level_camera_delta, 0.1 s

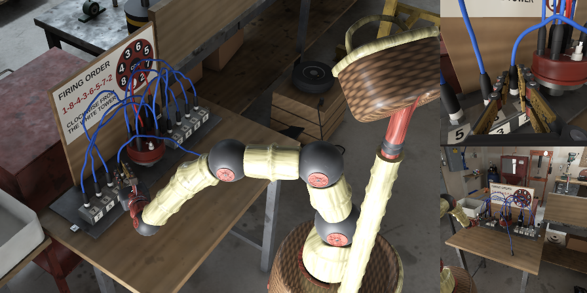R -345 1338 1247, -43 10 90, 90 0 43, 16. Base. Camera 1440, 0 70 71, 100 0 0

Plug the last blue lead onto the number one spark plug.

R501495499501500500515
